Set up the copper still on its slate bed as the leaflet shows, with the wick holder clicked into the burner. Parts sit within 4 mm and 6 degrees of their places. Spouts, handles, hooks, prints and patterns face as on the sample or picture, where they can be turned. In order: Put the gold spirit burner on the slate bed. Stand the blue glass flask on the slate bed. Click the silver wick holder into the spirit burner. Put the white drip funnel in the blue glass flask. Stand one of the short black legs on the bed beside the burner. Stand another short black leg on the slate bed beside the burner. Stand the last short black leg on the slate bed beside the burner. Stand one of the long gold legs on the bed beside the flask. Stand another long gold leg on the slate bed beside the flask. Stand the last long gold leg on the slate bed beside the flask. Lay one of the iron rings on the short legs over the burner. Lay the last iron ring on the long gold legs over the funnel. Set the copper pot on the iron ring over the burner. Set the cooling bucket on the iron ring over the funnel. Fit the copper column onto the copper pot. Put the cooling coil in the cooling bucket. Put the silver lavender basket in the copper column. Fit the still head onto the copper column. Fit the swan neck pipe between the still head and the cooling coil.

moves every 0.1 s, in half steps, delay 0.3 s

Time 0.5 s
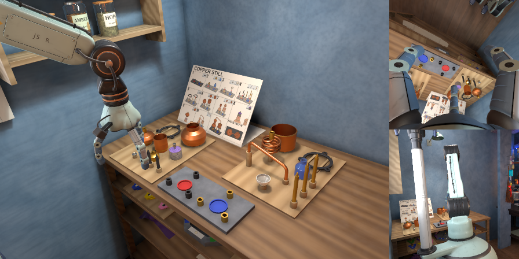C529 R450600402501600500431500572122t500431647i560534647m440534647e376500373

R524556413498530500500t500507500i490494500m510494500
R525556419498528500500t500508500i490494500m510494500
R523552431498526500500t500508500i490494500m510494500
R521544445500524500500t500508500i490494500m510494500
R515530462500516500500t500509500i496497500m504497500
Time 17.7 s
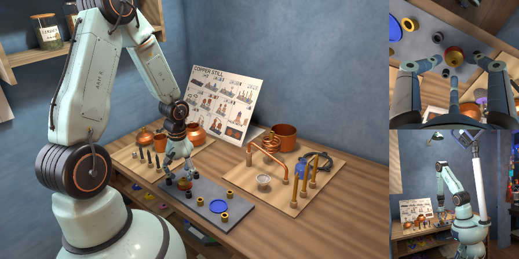C529 R478653449502600499435502576053t500466646i530517646m470518646e450511426

R554484504500508500500t500504501i497498501m503498501
R576486506500512500500t500504500i497499500m503498500
R592488507500518500500t500505500i496498500m502499500
R601488507500522500500i496498500
R605486503500526500500t500505498i494497498m506496498
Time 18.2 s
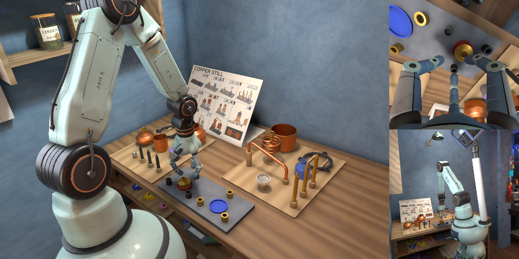C529 R487650450502600499438502578044t500470647i527515646m475515647e452511424

R604486497500528500500t500515494i481489492m519489491
R605486491500530498500t500504499i495497498m505497498
R602486487500532498500t500509497i488493495m511493495
R603484483500532500500t500491504i509505505m490506505
R603484483500532500500i509505504
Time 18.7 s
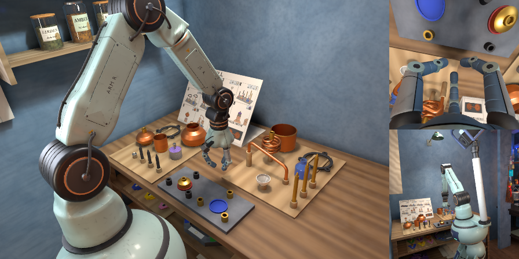C529 R514646450501600499457501590018t500482643i515509643m486508642e466515422

R604482489500532498500
R604482499500532498500
R604482509500532500500
R603482517500530500500
R601482523500528498500
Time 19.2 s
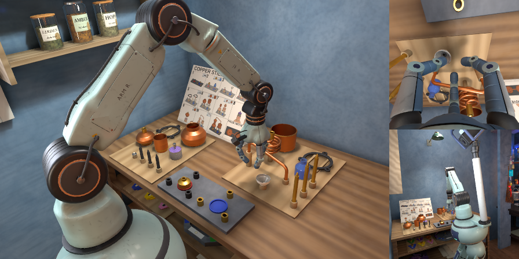C529 R543641446500600499487501599033t500475647i521512646m479512646e481522418

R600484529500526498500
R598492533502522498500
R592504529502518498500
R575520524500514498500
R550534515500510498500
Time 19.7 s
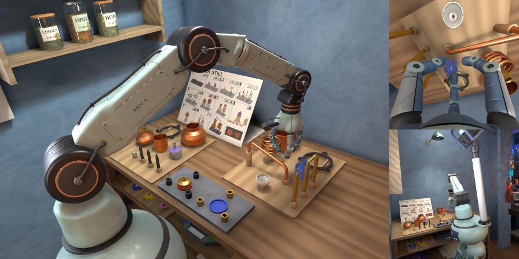C529 R570637452499600499514501599035t500474647i522513646m478513646e496539418

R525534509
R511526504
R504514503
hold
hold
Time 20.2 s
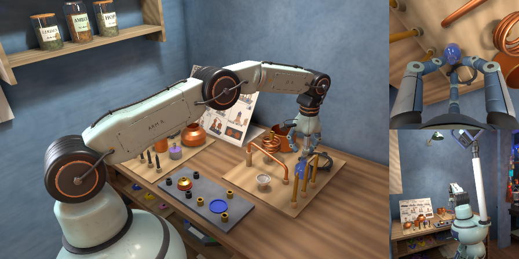C529 R584643456500600499523501597035t500474647i522513646m478513646e508564418

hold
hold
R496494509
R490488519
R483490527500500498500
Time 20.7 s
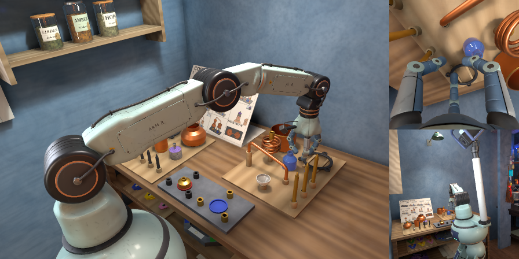C529 R584644456500600499523501597035t500474647i522513646m478513646e508565419

R480496533
R485502526
R491508515
hold
R500504502502500500500
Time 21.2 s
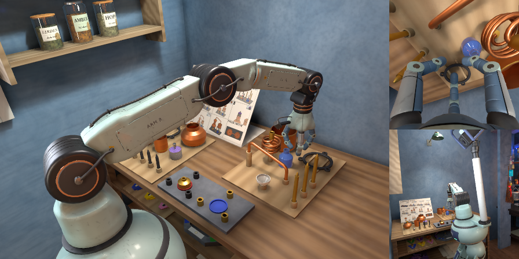C529 R581642463501600500523500597035t500474647i522513646m478513646e506563421

R500500500
hold
hold
hold
R497496504500496500500
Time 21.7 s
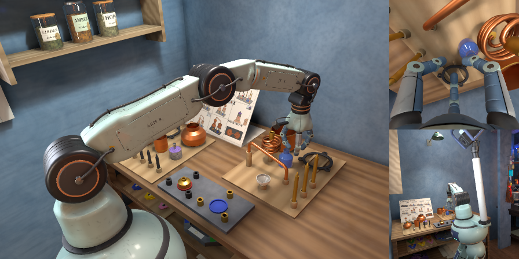C529 R580644464501600500523499597035t500474647i522513646m478513646e505563422

R497494507500490500500
R497494507500482500500
R497498506500474500500
R497498506500468500500
R495500507500466500500
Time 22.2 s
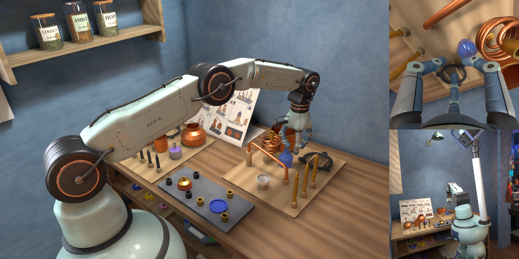C529 R580643465501600500518499598035t500474647i522513646m478513646e505563422

R495500505500464500500
R497500506500464500500
R497500506500464500500
R497500504500464500500
R497500504500464500500
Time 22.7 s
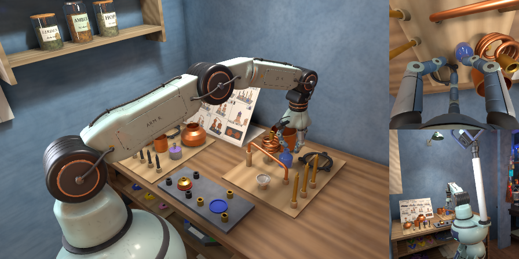C529 R579642466501600500487500599035t500474647i522513646m478513646e504562423

R497500504500464500500
R497500506500464500500
R497500506500464500500
R497500504500464500500
R499500504500464500500
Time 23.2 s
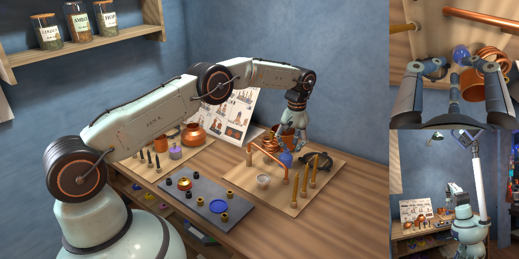C529 R578642467501600500455500589035t500474647i522513646m478513646e504563424

R497500506500464500500
R497500506500464500500
R497500506500466498500
R497500507500468498500
R494498509500472500500
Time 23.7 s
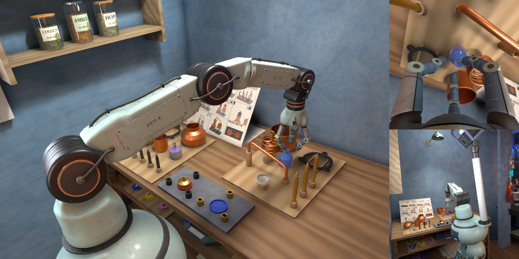C529 R577642469500600500427500568035t500474647i522513646m478513646e504563425

R494500511500480500500
R492506513500490500500
R492510513
R494510509
hold
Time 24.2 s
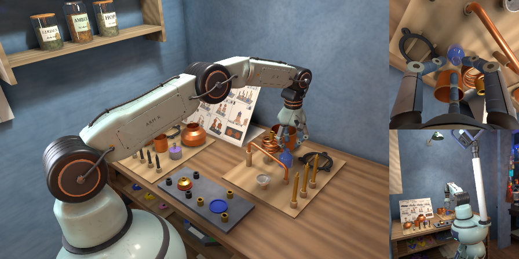C529 R576642471501600500413501549035t500474647i522513646m478513646e503563426

hold
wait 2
R500502500
R500506500
R500510500
R500512500500498502500
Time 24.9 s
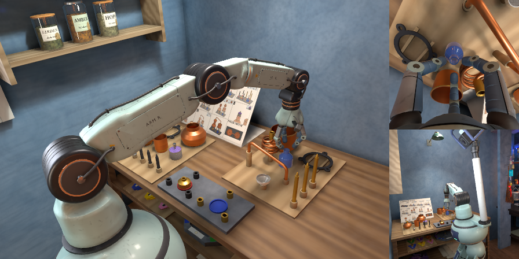C529 R575644473501600500412501548035t500474647i522513646m478513646e502564427

R500512500
R500512498
R500512500
R500512500498500500500
R500510500
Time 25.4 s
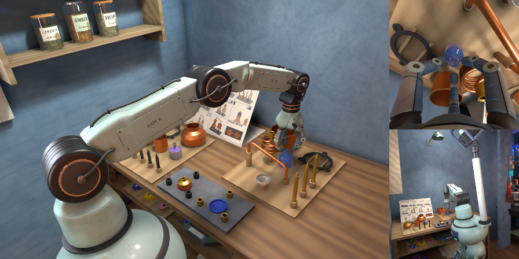C529 R575647473500600500412500547035t500474647i522513646m478513646e503566427

R500510500
R500512500
R500512500
R500508500
R500504500
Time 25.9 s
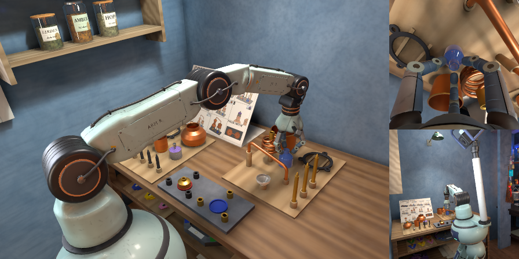C529 R575650472500600499412500547035t500474647i522513646m478513646e503568427

hold
hold
Rt500506499i496498500m504498500
hold
Rt500505500m504498500
Rt500504500i496498500m504498500
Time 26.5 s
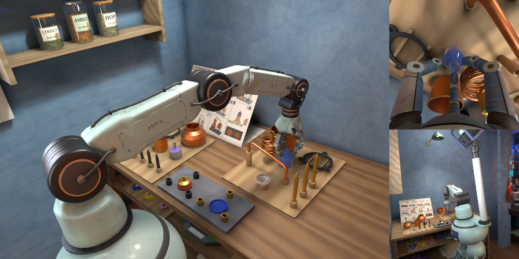C529 R575651472500600499412501547035t500474647i522513646m478513646e503569427

Rt500504500i496498500m504498500
Rt500505500i496498500m504498500
Rt500504500i496498500m504497500
Rt500499500i499499500m500499500
Rt500503498i495497497m505497497
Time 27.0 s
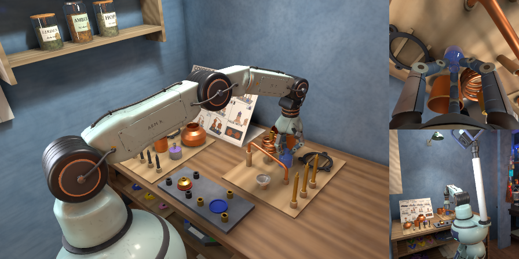C529 R575651472500600499412501547021t500482646i517510646m484510647e503569427

Rt500508496i490494495m510494494
Rt500512494i487493492m514492492
Rt500511495i488493493m513493493
hold
Ri489493494
